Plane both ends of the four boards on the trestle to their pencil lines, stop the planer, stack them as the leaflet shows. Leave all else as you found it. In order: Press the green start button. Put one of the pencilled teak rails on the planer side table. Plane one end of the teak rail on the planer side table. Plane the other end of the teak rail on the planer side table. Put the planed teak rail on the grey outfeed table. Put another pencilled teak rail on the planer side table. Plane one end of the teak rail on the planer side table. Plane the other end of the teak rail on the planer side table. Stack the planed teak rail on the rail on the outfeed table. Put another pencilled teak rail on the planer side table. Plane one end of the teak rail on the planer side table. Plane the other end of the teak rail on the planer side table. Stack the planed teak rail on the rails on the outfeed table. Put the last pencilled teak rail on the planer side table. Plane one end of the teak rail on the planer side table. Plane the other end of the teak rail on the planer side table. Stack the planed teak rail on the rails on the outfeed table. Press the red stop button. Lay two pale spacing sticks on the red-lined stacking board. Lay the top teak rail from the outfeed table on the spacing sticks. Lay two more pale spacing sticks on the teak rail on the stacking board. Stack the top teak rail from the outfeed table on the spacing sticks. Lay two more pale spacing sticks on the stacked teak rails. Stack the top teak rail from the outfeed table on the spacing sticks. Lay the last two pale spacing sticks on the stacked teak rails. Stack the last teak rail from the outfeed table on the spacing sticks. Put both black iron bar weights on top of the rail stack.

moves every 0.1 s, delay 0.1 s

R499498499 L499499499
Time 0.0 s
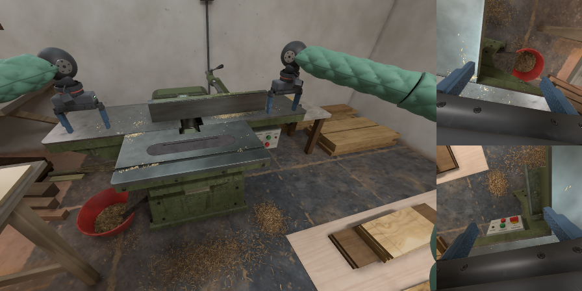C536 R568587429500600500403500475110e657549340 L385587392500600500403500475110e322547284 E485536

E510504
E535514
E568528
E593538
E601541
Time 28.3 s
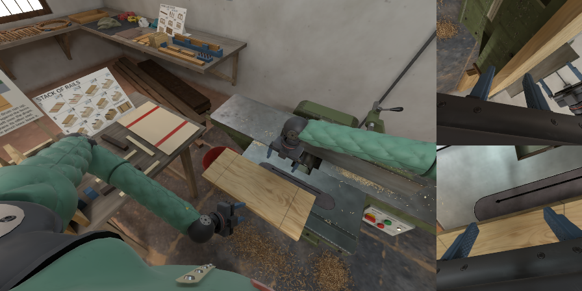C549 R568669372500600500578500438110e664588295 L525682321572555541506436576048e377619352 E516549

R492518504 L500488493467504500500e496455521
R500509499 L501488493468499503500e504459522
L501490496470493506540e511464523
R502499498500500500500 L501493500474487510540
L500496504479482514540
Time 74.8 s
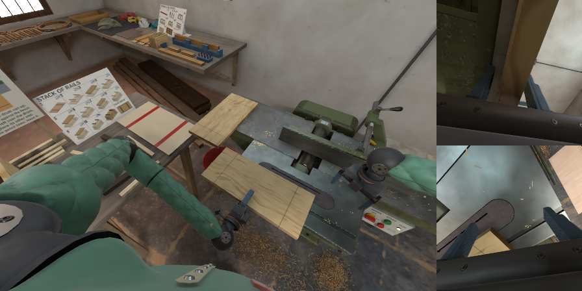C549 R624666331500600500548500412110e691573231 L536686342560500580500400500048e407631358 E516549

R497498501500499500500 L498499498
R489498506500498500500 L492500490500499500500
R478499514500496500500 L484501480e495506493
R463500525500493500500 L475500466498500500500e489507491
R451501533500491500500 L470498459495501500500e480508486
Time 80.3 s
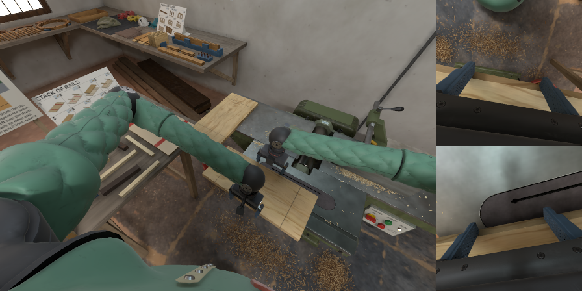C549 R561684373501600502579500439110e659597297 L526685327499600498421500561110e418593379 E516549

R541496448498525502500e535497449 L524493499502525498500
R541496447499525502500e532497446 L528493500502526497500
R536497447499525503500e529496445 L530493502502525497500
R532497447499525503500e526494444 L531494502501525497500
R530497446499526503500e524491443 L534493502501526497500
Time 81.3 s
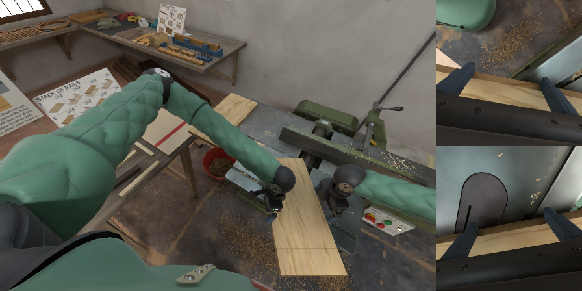C549 R605682325503600500499500400110e687586236 L547682325497600499501501600110e450580385 E516549

R526496463501524503500 L561495505500525496500e552495493
R531498474501522503500 L567495509499522496500e554498490
R534499488501518503500 L569496513499518496500e552501488
R534499500501514503500 L568498516500514496500
R530500509502510503500 L560500517500510497500
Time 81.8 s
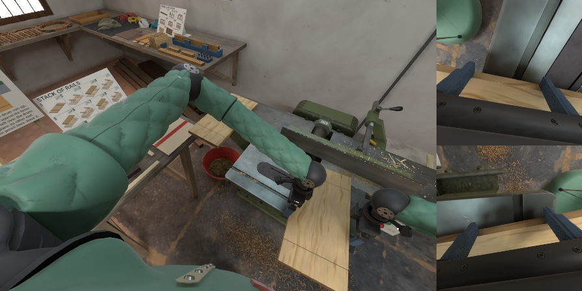C549 R627683305502600499451500413110e690574211 L577683332497600500549502587110e474576382 E516549

R522502514502506502500 L548501515499507497500
R510502514502503502500 L531501509499503496500
R501501511 L517501504
R497499509 L510500500
R497500508 L508500500
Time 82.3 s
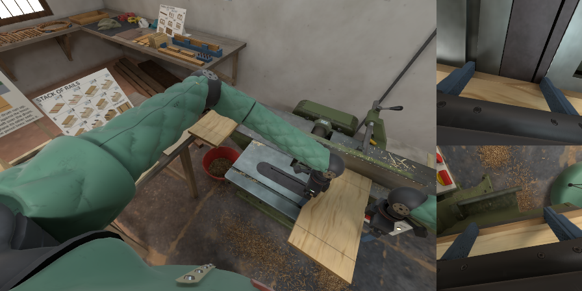C549 R641687308501600499440500420110e690572208 L594687342498600501560501580110e485579377 E516549

R499500510 L510500502
R500500511 L511500503
R499500511501499501500 L510500503
R498499510 L508499502
L507499500
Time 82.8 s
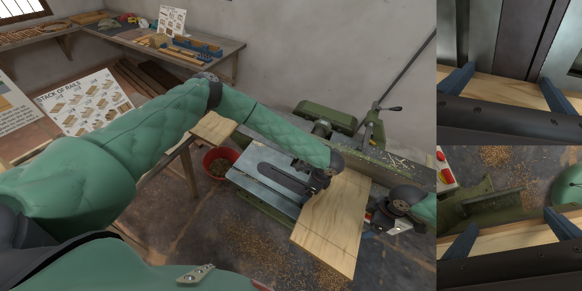C549 R644687311501600499441500419110e691573211 L598687345499600500559501581110e488581378 E516549

hold
hold
hold
hold
R492498507 L502498498
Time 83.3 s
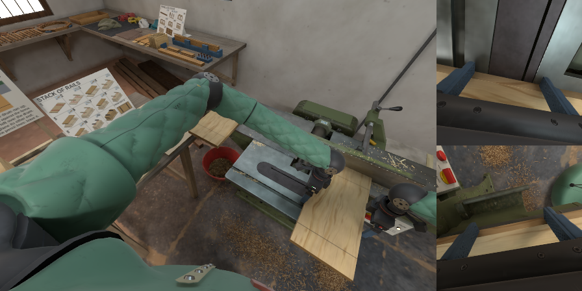C549 R645687311501600499441499419110e690573211 L598687346499600500559501581110e487581378 E516549

R490498509 L500498500e502500499
R486498512 L496498503
R483498513 L492498504
R481498514 L491498505
R482498514 L491498504
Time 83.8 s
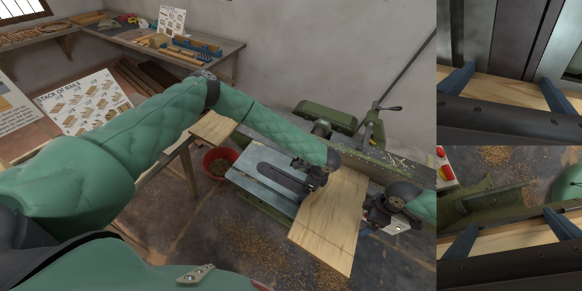C549 R642687314501600499441500419110e690575213 L595687348499600500559501581110e484580379 E516549

R482498513 L492498504
R483498513 L493498503
R483498513 L493498503
R483498513 L492498504
R482498514e498507521 L491498504
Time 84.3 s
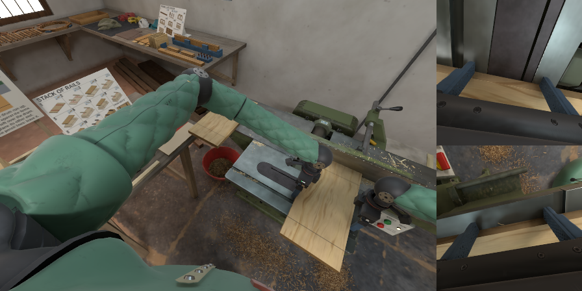C549 R636687318501600499441500419110e690578218 L589687352499600500559501581110e478579381 E516549

R481498515 L490498505e496501501
R479498516 L489498506e493499502
R479498516 L488498507
R478498517 L487498507
R477498517 L487498508
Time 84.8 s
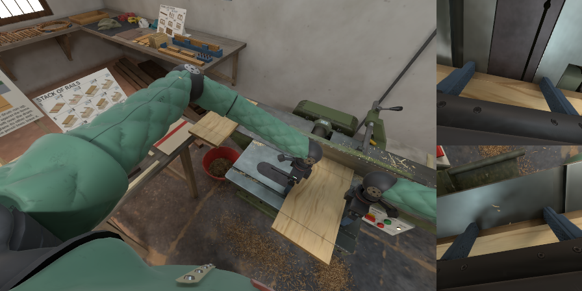C549 R630687322501600499441500419110e689581226 L583687357499600500559500581110e471577383 E516549

R477498518 L487498508
R478498518 L487498508
R478498518 L487498508
R478498517 L487498508e493500501
R478498517 L487499508e493500501
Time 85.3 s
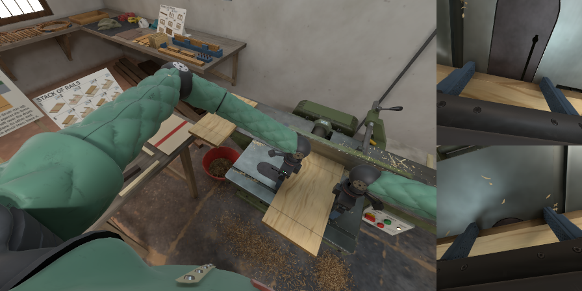C549 R621687329501600499441499419110e687586234 L574687363499600500559500581110e463576385 E516549

R477498518 L487499508e491502501
R477498518 L487499508e490502501
R477498518 L487499508e491501501
R477498518 L487499508
R477498518 L487498508
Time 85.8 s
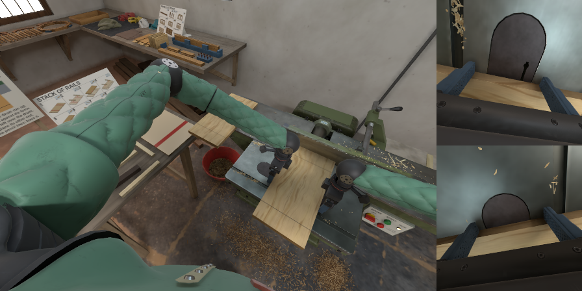C549 R612687335501600499441500419110e685590243 L566687369499600500559500581110e455574386 E516549

R478498518 L487498508
R478498518 L488498508
R478498518 L488498508
R478498518 L488498508
R478498518 L487498509e492501500
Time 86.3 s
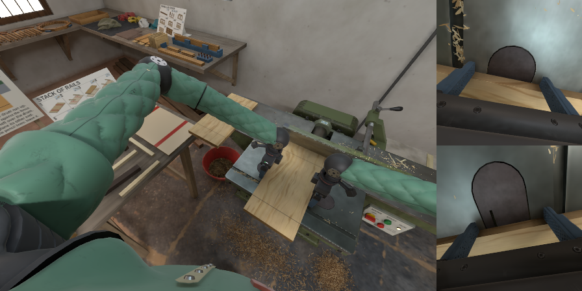C549 R604687341501600499441500419110e682594252 L558687376499600500559500581110e446573387 E516549

R478498518 L488498508e493500500
R478498518 L488498508e492500500
R478498518 L488498508e492501500
R478498518 L487498509
R478498518 L488498509
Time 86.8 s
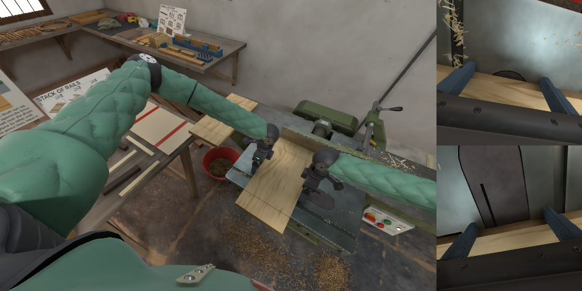C549 R596687347501600499441500419110e678598260 L549687382499600500559500581110e439571387 E516549

R478498518e488506523 L488498509
R478498518 L488498508
R478498518 L487498509
R478498518 L488498509
R478498518 L488498508
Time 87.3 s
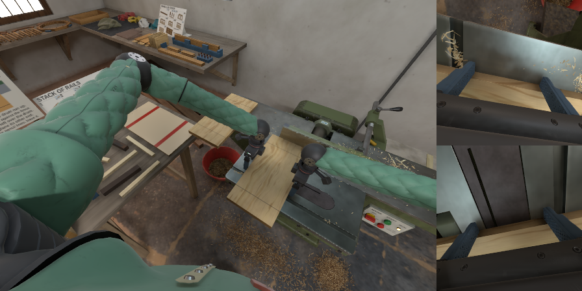C549 R587687354501600499441500419110e674601269 L541687388499600500559500581110e431570387 E516549

R479498517 L489498508
R479498518 L488498508e493501499
R479498517 L489498508e494501499
R482497514 L492498506e498501500
R486497511 L496498503e501503500
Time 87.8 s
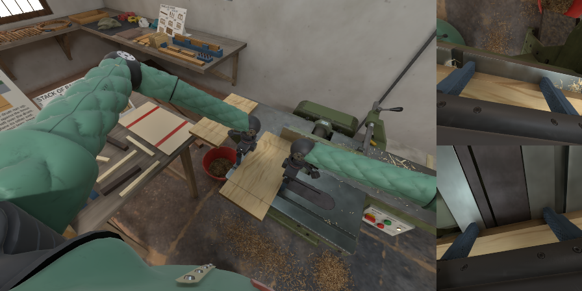C549 R580688359501600499441499419110e669604277 L534688393499600500559500581110e424569386 E516549

R491497509
hold
hold
hold
hold
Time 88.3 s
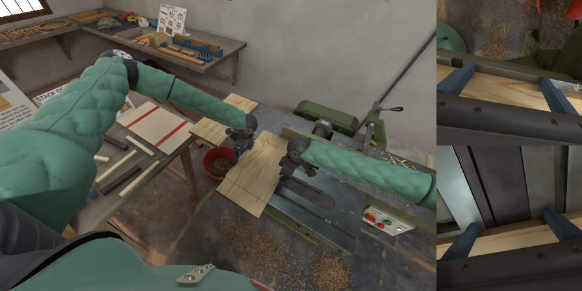C549 R577687361501600499441500420109e668604279 L531687395499600500559500580110e422568386 E516549

R492497505 L504498494
R488495503502498501500 L503496488
R481486492502495501500 L493487472499495499500
R477477484502490501500 L485478456499491498500
R485478493502483502500e500489509 L488479454499484498500e484496496
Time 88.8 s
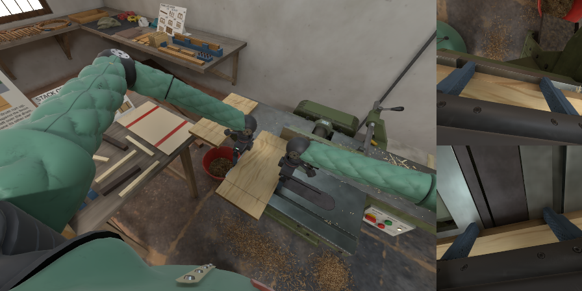C549 R575686358501600499443500418109e667604278 L527686391498600501557501582110e419567384 E516549

R495486507501478502500 L496487459499478498500e494505498
R500493517501475502500 L503493463499475498500e500510499
R499496519501474503500 L506496465498475497500e500511499
R496496519500475503500 L509495467499475497500e502514499
R492495517500475502500 L511494467499476497500e504515499
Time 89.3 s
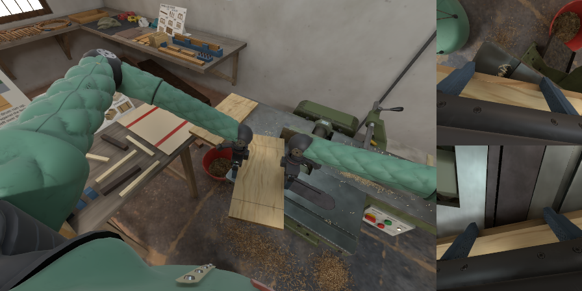C549 R577682360502600500476500403110e670598281 L521682374498600501524499597110e412567383 E516549

R489495515500475502500 L512494467499476497500e507517499
R487495514500476503500 L514493469500476497500e509515500
R485495513500475503500 L517493470500476497500
R483496512500475503500 L519493471500476497500
R481496510499476502500 L521494475501476497500
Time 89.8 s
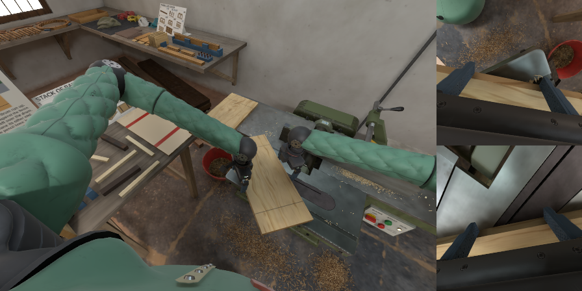C549 R579682371502600500529500404110e667593287 L523682355498600500471500596110e413575382 E516549

R479497509499476502500 L522495477501476497500
R477499508499475502500 L524496478501476497500e519518500
R476501506498476502500 L524498481501476497500
R476506504498478502500 L523503487501478497500
R477511502498482502500 L520508494502483498500
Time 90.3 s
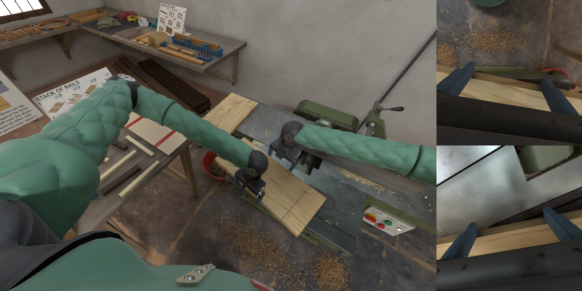C549 R573682379501600502570500428110e662592295 L531683339498600499430500572110e421586381 E516549

R483509498498490501500 L514506500502490498500
R488504494 L508501504
R494499497 L502498503
R498495500 L498494499
R503479504498503501500e500491504 L493480496502503499500e496487503
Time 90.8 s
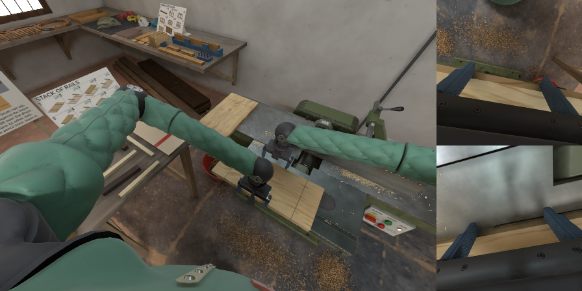C549 R569687382501600501581500442110e658594299 L535687335499600498419501558110e424593379 E516549

R510467504499507501500e505485500 L487468495501508499500e490477505
R519475491500520501500e514492487 L479475508501520500500e481472504
R526490475500533500500 L473490523500533500500e475469503
R525497466499538500500 L475497533500538500500
R520498462499539500500 L479498537500539500500
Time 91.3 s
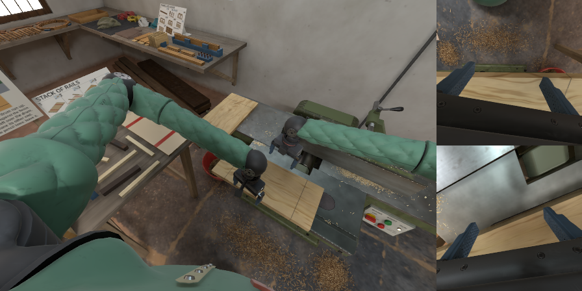C549 R577677379500600501562501421110e665589293 L527677340500600500439500579110e416581382 E516549

R514499458500540500500 L484498540500540500500
R508498457500539500500 L491497542500539500500e494475502
R501498456500539500500 L497498543500539500500e503475504
R495498457499539500500 L503497542501539500500
R489499458499539500500e505511482 L509498540501539500500
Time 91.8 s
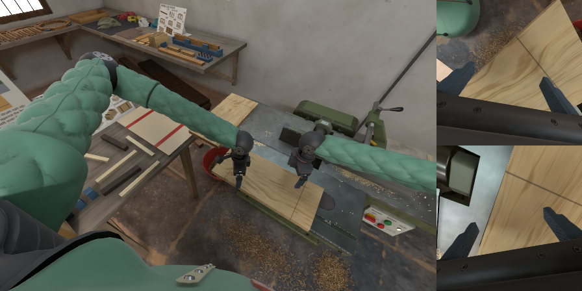C549 R584677359500600501499501400110e675593274 L521677360500600499501501600110e409567383 E516549

R482498459500540500500e502512486 L516497540500540500500
R476498463500539500500e497516492 L521498536500539500500
R472498466499539500500e493520498 L526498532501539500500
R466498471499539500500 L531498527501540500500
R463498476500539500500 L534497522500539500500
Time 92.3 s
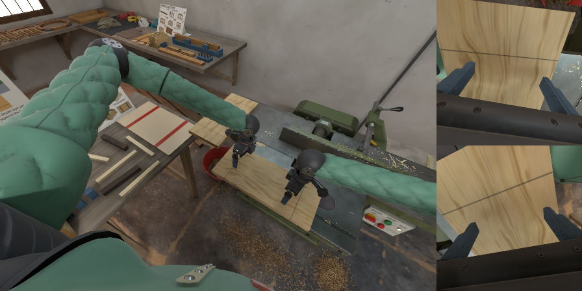C549 R575677338500600501432500427110e676600266 L529677381500600499568501573110e420560386 E516549

R460497482500539500500 L537497517500539500500e542503504
R457497487499539500500e475532518 L540498511501540499500e545504503
R456498493499539500500e471532521 L542497505501539499500e544507501
R455498499500540500500e467533522 L542496499501539499500e544508499
R456499506500540500500 L541498491500539500500e544510498
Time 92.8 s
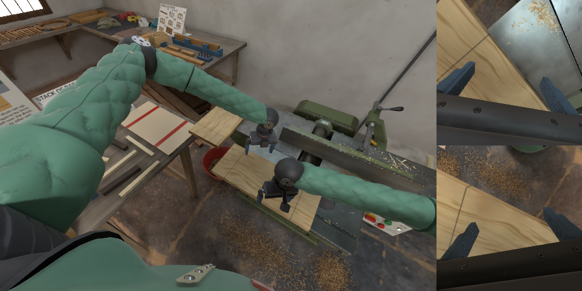C549 R552676328500600500400500499110e664617272 L552676391500600499600500500110e441560387 E516549

R460497511500537500500 L538497487500537500500e541508497
R468498512500530500500 L530498486500530499500
R479499509501520500500 L519498489501520499500
R488498505501511500500 L508498493501511499500
L502498497
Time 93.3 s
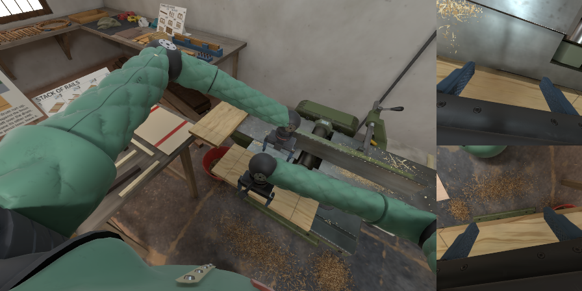C549 R534675333500600500417500556110e647632282 L570676386499600500583500444110e458561386 E516549

L499498499500500500500
hold
hold
hold
hold
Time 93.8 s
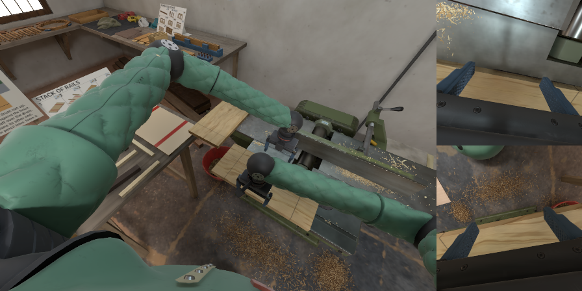C549 R533676333500600500419500559110e647633282 L571676385500600500581500441110e459561386 E516549

hold
R503507497 L501507497
R507516495500499500500 L503516495500499500500
R508524497 L502524493e511519497
R505526502e501504493 L498526493e509519497
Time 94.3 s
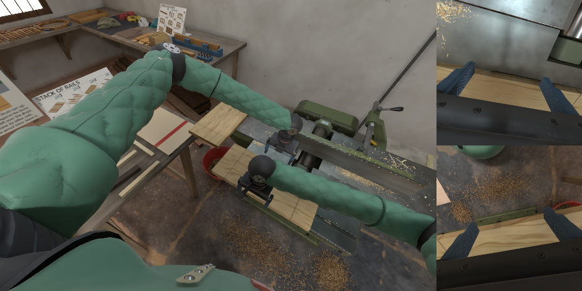C549 R535679332500600500419500558110e648633279 L572679384500600500581500442110e461564385 E516549

R505518506 L494518491
R505505510 L492504490
R504500508 L492498490
R504497507 L494496491
R507488506501499499500 L495488490499499500500
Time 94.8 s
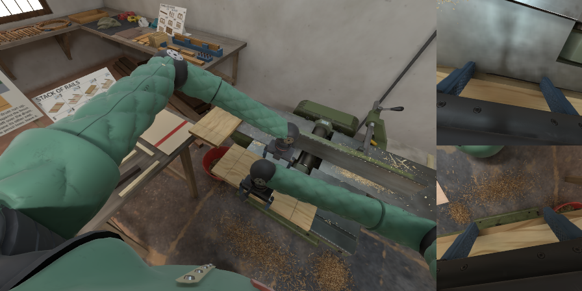C549 R537687334499600499418500558110e648634277 L570687381500600501582500442110e461568385 E516549

R513480503502496499500 L496481489499497501500
R529481493502488499500 L499483486498488501500
R547488482503480499500e541466473 L503491481498480501500e508503498
R556493478503476499500e547460464 L506496476497476501500e512506498
R557493481503476499500e543459462 L507496474497476501500
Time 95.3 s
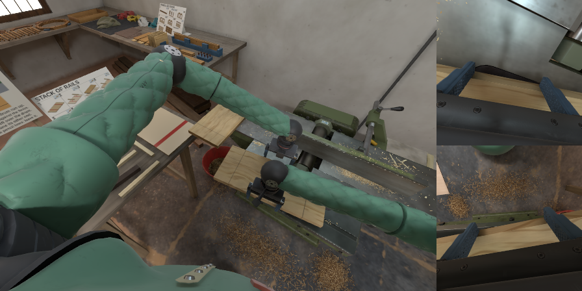C549 R548682327499600497409500542110e659626270 L572682380500600502591501458110e461565385 E516549

R556494483503476499500e540460458 L506497472497476500500
R554494486503477500500e535460458 L506497470497477499500
R553493489503476500500e532459457 L506497468497477499500
R552493491504476500500e526460458 L507496466497477499500
R552493492504476500500 L509496462497477499500
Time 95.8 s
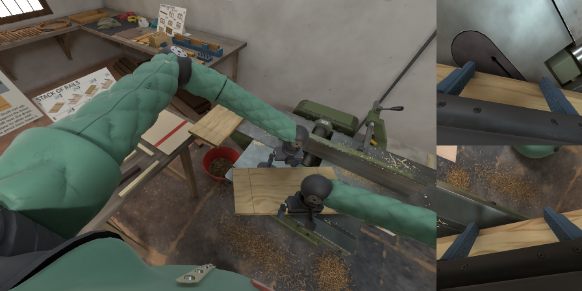C549 R577682314500600497400500495110e679605246 L574682372499600502600501505110e464566385 E516549

R552493493503476500500 L511496460497477499500
R549493495503477501500 L513495458497477498500
R548494497503476501500 L514495457498477498500
R549494500503476501500 L519496455498476498500e523514493
R550495501503477501500 L525496455498477498500e529514491
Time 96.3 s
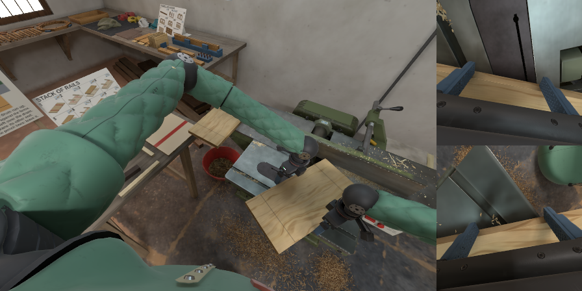C549 R607682307501600497414499449110e688585223 L578682357498600502586500551110e469570384 E516549

R551497501503479501500 L533497456498479498500e535518488
R551500502503481502500 L539500459498482497500e539521485
R539503509503487502500 L537503473498488497500e533519486
R525504515502493501500 L530504489498493497500
R510503515 L519503497
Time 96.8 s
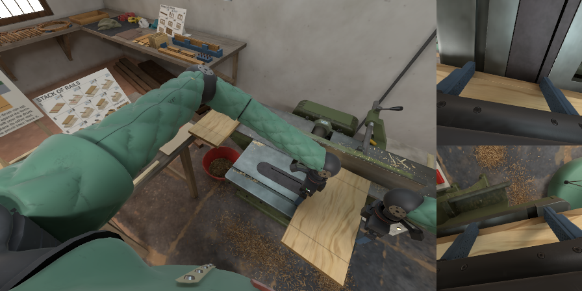C549 R637685306501600498440499420110e690573208 L591685341498600502560500580110e483577379 E516549

R500500511502500502500 L511500498
R498500509 L508499498
R498501509 L508500499
R500501510 L509500501
R500500511 L510500503
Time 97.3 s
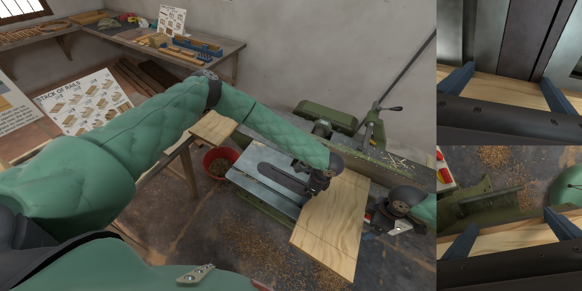C549 R643687309501600498442499419110e691573209 L596687343499600501558500581110e487579378 E516549

R499500510 L509500502
R497500509 L507500501
R496499507
hold
L505499497
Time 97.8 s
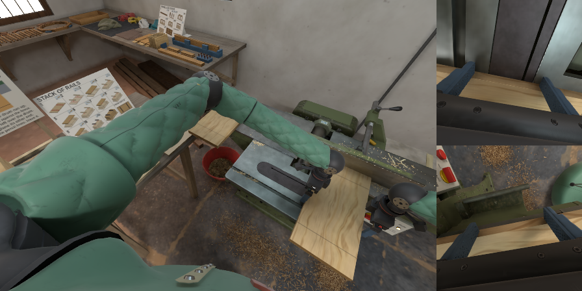C549 R645687312500600499441499419109e691574211 L598687346499600500559500581110e487580378 E516549

hold
hold
hold
hold
R492498506 L502499498
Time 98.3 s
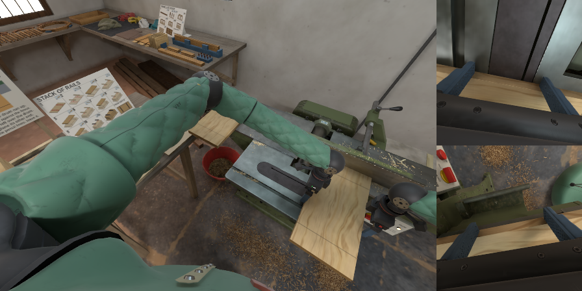C549 R645687312500600499441499419110e690574210 L598687346499600500559500581110e487580378 E516549

R490498508 L500499500
R486498510 L496498502
R483498512 L493498504
R481498513 L491498505
R481498513 L491498505e497500501
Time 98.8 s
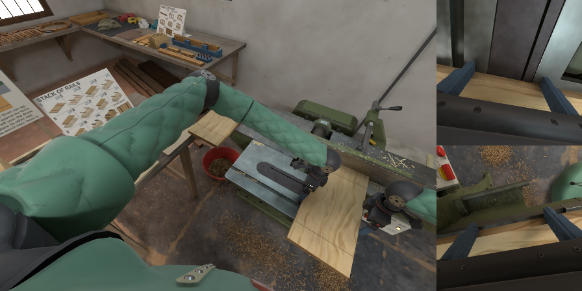C549 R642687314501600499441499419110e690576213 L595687348499600500559500581110e484580379 E516549

R482498512 L492498504
R483498512 L493498504
R483498512e499507517 L493498504
R482498513e499506519 L492498504
R480498514e498509519 L490498506
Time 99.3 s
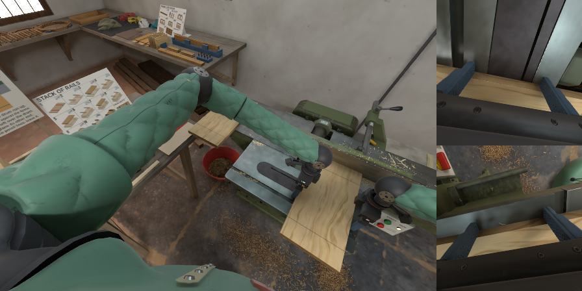C549 R636687318501600499441499419110e690578218 L590687352499600500559500581110e479578381 E516549

R480498514 L490498506
R479498515 L489498507
R477498516 L487498508
R477498516 L487498508
R477498517 L487498508
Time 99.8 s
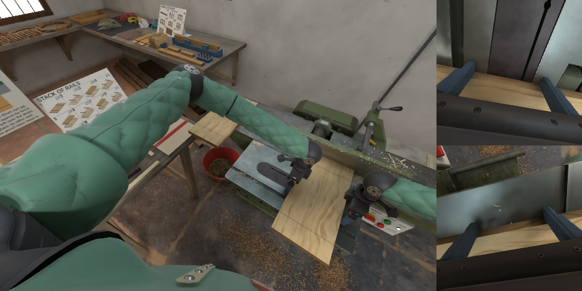C549 R630687323501600499441499419110e689582225 L583687356499600500559500581110e471577383 E516549

R477498517 L487498509e492500502
R477498517 L487498509
R477498517 L487498509
R477498517 L487498509
R477498517 L487498509
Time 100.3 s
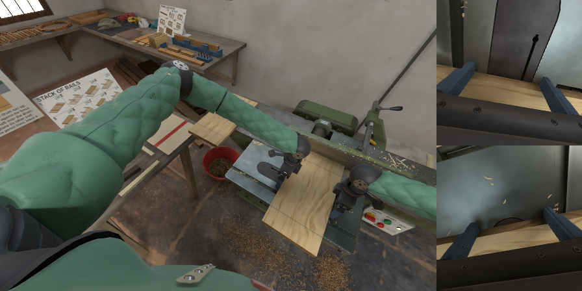C549 R621687329501600498441499419110e687587234 L574687363500600500559500581110e463575385 E516549

R477498517 L486499509
R477498517e493509524 L487499509
R477498517 L487498509
R477498517 L487498509e493499501
R477498517 L487498509
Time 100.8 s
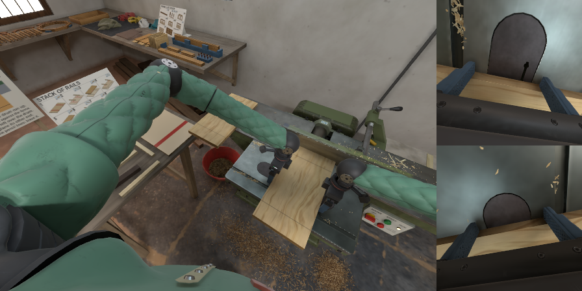C549 R613687335501600499441499419110e685591242 L566687369500600500559500581110e454574386 E516549

R477498517 L487498509
R477498517 L487498509
R478498517 L488498509
R478498517 L488498509
R477498517 L487498509
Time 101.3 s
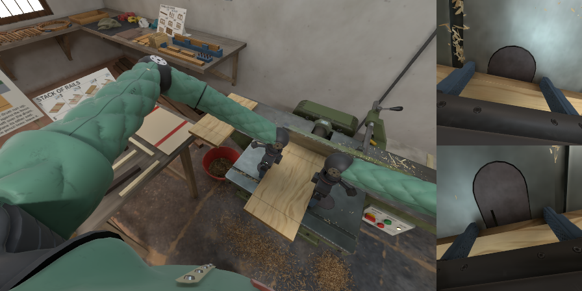C549 R604687342501600499441499419110e682595251 L558687375500600500559500581110e446572387 E516549

R477498517 L487498509e493500500
R477498517 L487498509e493499500
R478498517 L488498509
R478498517 L488498509
R478498517 L488498509
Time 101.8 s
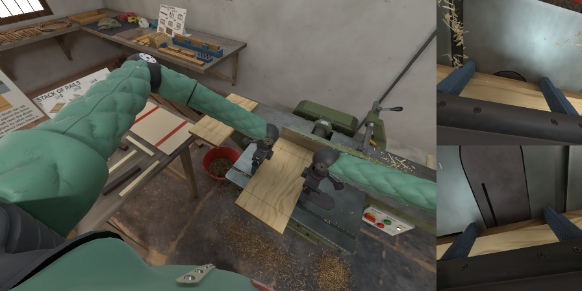C549 R596687348501600499441499419110e678599260 L549687382500600500559500581110e439571387 E516549

R477498517 L487498509
R478498517e488506523 L488498509
R478498517 L488498509
R478498517 L488498509
R477498517 L487498510e495499500
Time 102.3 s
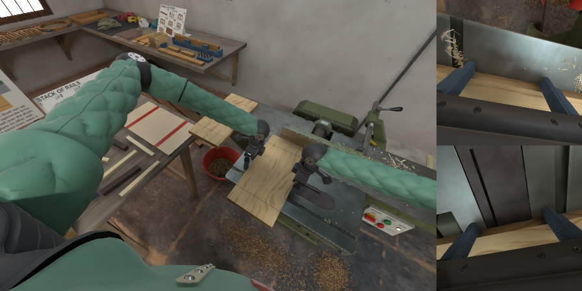C549 R588687354501600499441499419110e674602268 L541687388500600500559500581110e431570387 E516549

R478498517 L488498509e495498500
R478498517 L488498509e493502499
R479498516 L489498508
R482498514 L492498506
R486498511 L496498503
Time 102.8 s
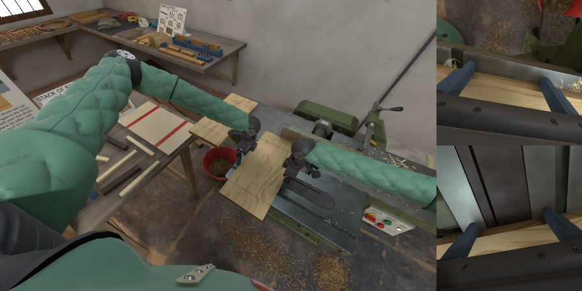C549 R580687360501600499441499419110e669605276 L533687394499600500559500581110e424568386 E516549

R490498508 L500498500
hold
hold
hold
R491496505 L504497495
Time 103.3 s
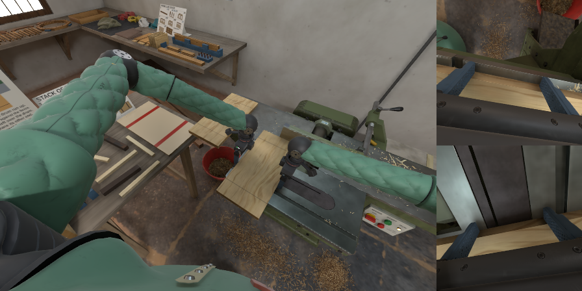C549 R578687361501600499441499419109e668606278 L531687395499600500559500581110e422568386 E516549

R486492507 L502492495
R476473512 L492473499
R464454517 L481455505e478477498
R451458527e473495544 L469459515e470479495
R442476535e461503552 L460478523e467492493
